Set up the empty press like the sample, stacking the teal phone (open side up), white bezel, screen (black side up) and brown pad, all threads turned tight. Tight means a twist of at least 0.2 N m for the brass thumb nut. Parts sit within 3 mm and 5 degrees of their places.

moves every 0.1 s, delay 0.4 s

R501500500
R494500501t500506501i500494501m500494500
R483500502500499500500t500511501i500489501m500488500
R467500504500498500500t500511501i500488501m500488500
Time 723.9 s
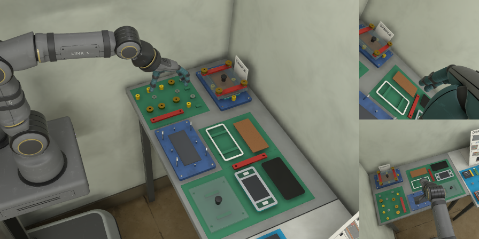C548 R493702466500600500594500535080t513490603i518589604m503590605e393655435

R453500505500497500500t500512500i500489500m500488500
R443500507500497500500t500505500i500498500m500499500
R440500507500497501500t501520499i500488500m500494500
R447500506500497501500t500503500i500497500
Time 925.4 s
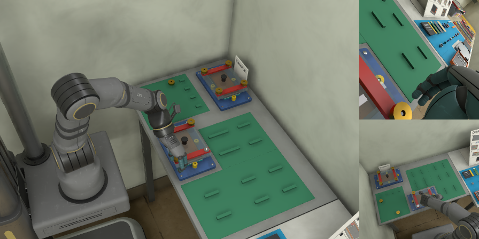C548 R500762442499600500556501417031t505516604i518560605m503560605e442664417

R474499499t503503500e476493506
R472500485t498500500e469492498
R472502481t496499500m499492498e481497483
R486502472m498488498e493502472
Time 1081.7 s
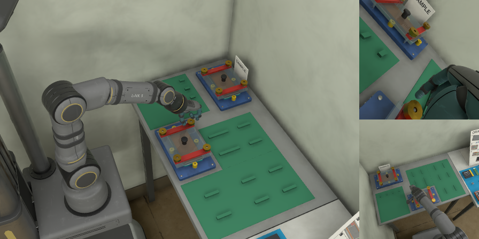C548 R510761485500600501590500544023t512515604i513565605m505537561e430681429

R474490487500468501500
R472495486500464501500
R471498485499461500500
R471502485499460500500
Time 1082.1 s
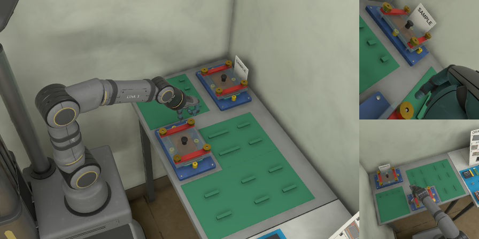C548 R507754484500600500583499555022t512515604i513564605m505536562e426681425

R472506485499459500500
R476511488500460500500
R481516490500461500500
R489519494499463500500
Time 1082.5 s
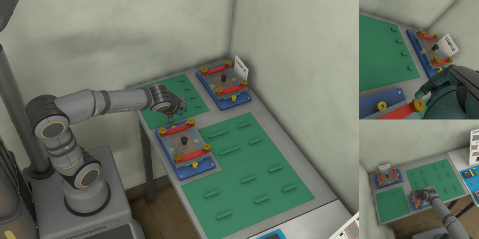C548 R497752479500600500554500584022t512515604i513564605m505536562e421682416

R495518497499464500500
R499515499499467500500
R500511500500471500500
R501507500500480500500
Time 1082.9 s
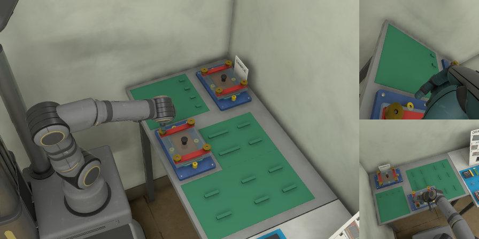C548 R488755474500600500507500600022t512515604i513564605m505536562e424683413

hold
R501501499500497500500
hold
hold
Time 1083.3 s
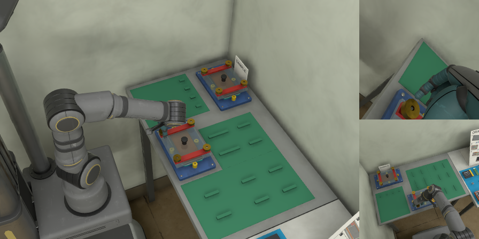C548 R486761473500600500466501594022t512515604i513564605m505536562e432682423

Ri500499500
Rt501504501i500495500
hold
Rt501504500i500495500
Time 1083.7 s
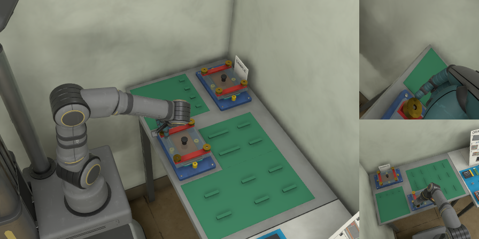C548 R486762473501600500457500590022t512515604i513564605m505536562e434682427

Rt500505500i500495500
Rt500505500i500495500
Ri500499500
Rt500505500
Rt500502499i500496499
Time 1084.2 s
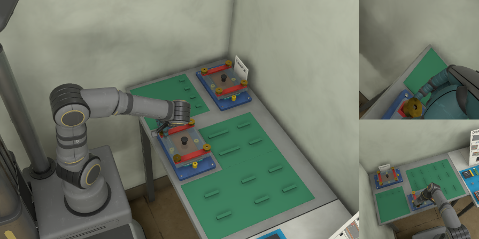C548 R486762473501600500458500591016t513519605i513559605m505536562e434682426

Rt501517495i502480494m500500499
Rt503530487i505467485m500500497
Rt505537480i508461478
Ri508463478m500500497
Rt506537480i507463478m500500497
hold
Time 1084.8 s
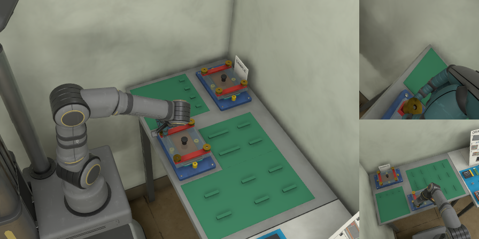C548 R486762473501600500458500591010t513524604i513557605m505536562e434682426

Rm500500497
hold
R501500500500506500500
R501500500500514500500m500500498
R501499500500519500500
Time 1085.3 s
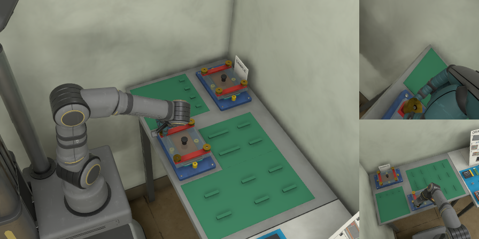C548 R486762473500600500457500591008t512525604i513555605m505536557e434682426

R501499500500519500500
R501500500500517500500t509536480m500501499
R502500500500516500500
R502499500500516500500
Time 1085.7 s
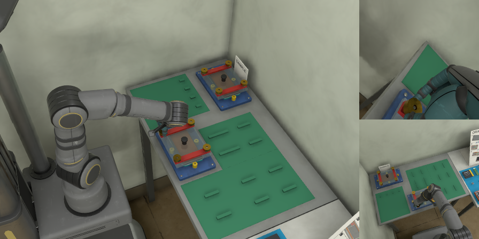C548 R486762473500600500467500594008t510525604i514555605m505536555e433682425

R502499500500517500500t512537480m500501499
R502499500500517500500
R502500500500517500500
R502500500500514500500
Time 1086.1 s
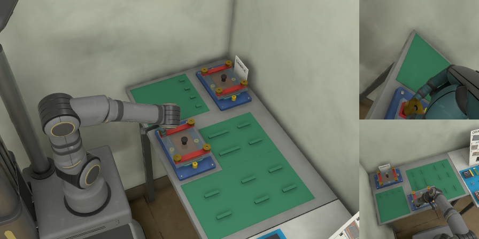C548 R486762473500600500487500599008t508525604i514555605m505537553e429682419

R502499499500510499500t513537479
R502499499500507499500
R502499499500506500500
R502500499499506500500
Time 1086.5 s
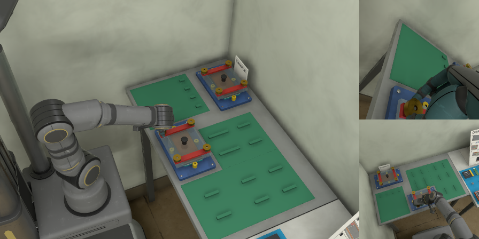C548 R486762474500600500507500600008t508525604i514555605m505538553e425683414

R502500500499506500500t515537479
R502499499500506500500
R503499499500506500500
R502499499500506500500
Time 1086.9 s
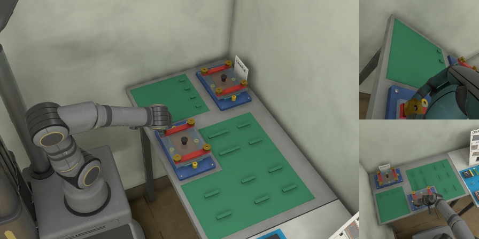C548 R486762474500600500516500599008t508526604i515555605m505538553e423683412

R502500499500506500500
R502500499500506500500
R502500499500506500500t515538478i507463479
R502499499499509500500
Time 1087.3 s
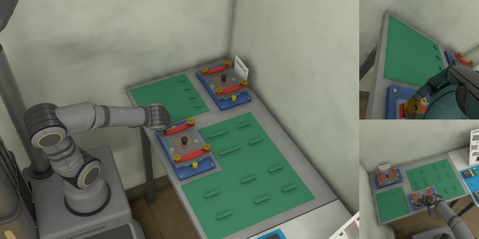C548 R486762474500600500522500598009t509525604i515555605m505538553e421683412

R502499499499513500500
R501500499500516500500
R501500499500516500500
R501500499500498500500
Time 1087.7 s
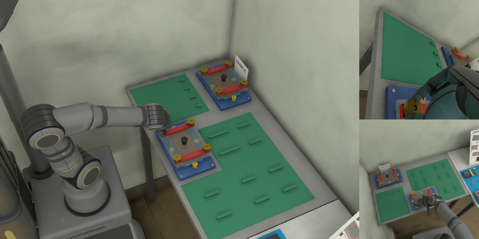C548 R486762474500600500529500596009t510525604i514555605m505538553e420684411

hold
hold
Rt511538478i509464479
hold
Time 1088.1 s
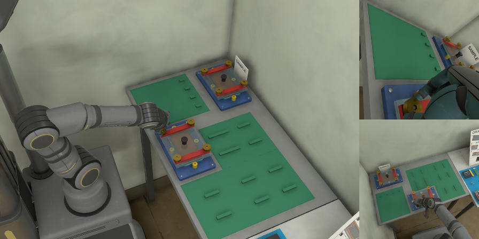C548 R486762474500600500544500590009t512525604i513555605m505538553e417684411

Rt509532484i506469485
Rt504513496i502487496
Rt500499500i500501500
Rt500499500
Rt501498500i500501500
Rt501498500i500501500
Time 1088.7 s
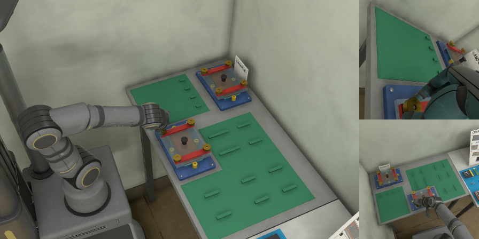C548 R486762474500600499536500593009t514525604i513555605m505538552e418684411

Rt501495500i500504500m500500501
Rt500491500i500509500m500499504
Rt499493500i500508499m500498506
Rt499496500i500503500m500499506
R501498500i500499500m500500505
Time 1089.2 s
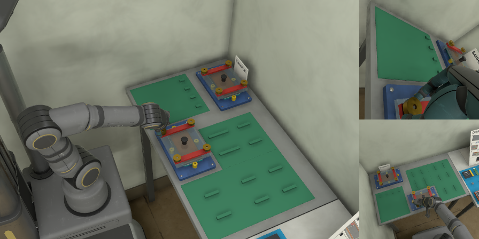C548 R486762473500600499537501593014t513522604i513558606m505538552e418684411

R501489500m500500504
R504479498500501500500i500498500
R518474492500504500500m500500502
R534475485500508500500
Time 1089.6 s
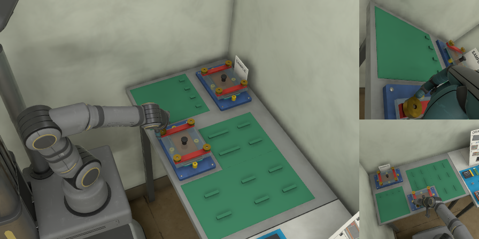C548 R486762473500600499537501593024t513515604i513566605m505536558e418684411

R548483479500512500500
R554492475500515500500
R557499473500517500500
R557502473500518500500
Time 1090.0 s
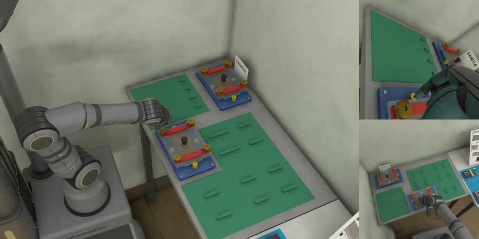C548 R488756473500600499538500592023t513514604i513564606m505536562e417684410

R551511476500518500500
R542521481500517499500
R526527488500516499500
R512525494500514499500
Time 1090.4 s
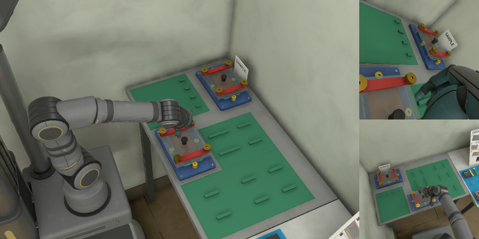C548 R506752464499600500553501585023t513514604i513564606m505537562e424682417

R503516498500510500500
hold
hold
hold
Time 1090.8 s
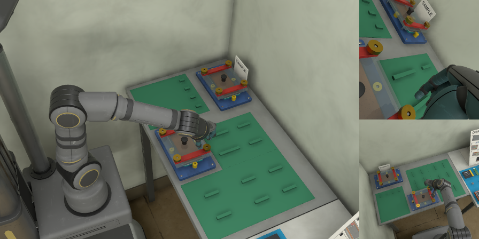C548 R522757457499600500570501571023t513514604i513564606m505537562e434682426

R500500500500494499500
R500500500500489499500
R501500500500490500500
hold
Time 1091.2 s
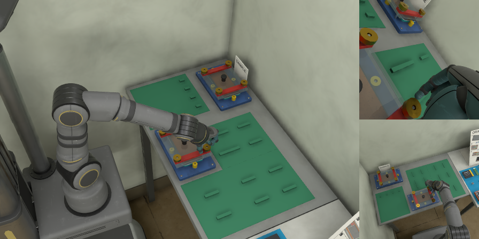C548 R523762457499600500576501565023t513514604i513564606m505537562e435682427

hold
hold
Rt500503500i500496500
Rt500505500i500494500
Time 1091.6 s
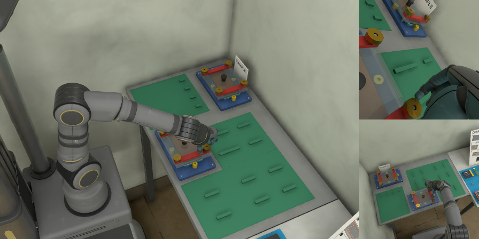C548 R522762457500600500570500572023t513514604i513564606m505537562e436682428

Ri500494500
Rt500505500i500494500
Rt500504500i500494500
Rt500504500i500494500
Rt500502500i500499499
